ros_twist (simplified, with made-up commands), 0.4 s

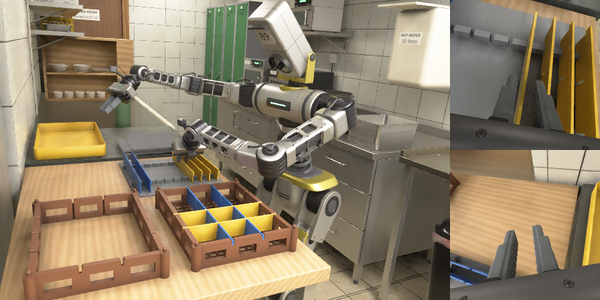R 574 -448 227, 75 16 -64, 21 -98 0, 20. L 364 -228 64, -17 -70 -69, -97 24 0, 20. Base. Camera 1075 920 497, -60 -75 -28, -79 61 6

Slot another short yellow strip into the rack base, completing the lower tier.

right_twist: {linear: {x: 0.000, y: 0.000, z: 0.000}, angular: {x: 0.00, y: 0.00, z: 0.00}}
right_gripper: {position: 0.020}
left_twist: {linear: {x: 0.000, y: -0.001, z: -0.040}, angular: {x: 0.00, y: 0.00, z: 0.00}}
left_gripper: {position: 0.020}
cmd_vel: {linear: {x: 0.000, y: 0.000}, angular: {z: 0.000}}
